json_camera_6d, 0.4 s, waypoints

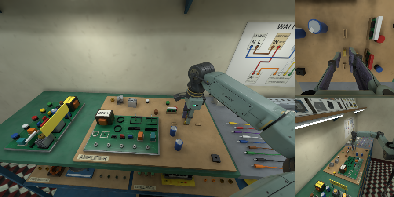R 198 97 601, 0 79 62, 6 -62 79, 23. Base. Head 4 38. Camera 505, 0 -79 -62
{"arm": {"position": [0.198, 0.097, 0.601], "rotation": [-0.998, -0.039, 0.050, 0.064, -0.615, 0.786], "gripper": 0.023}, "base": [0.000, 0.000, 0.000], "head": [0.068, 0.663]}

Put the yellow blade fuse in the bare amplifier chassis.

{"arm": {"position": [0.199, 0.108, 0.610], "rotation": [-0.998, -0.039, 0.050, 0.064, -0.615, 0.786], "gripper": 0.000}, "base": [0.000, 0.000, 0.000], "head": [0.068, 0.663]}
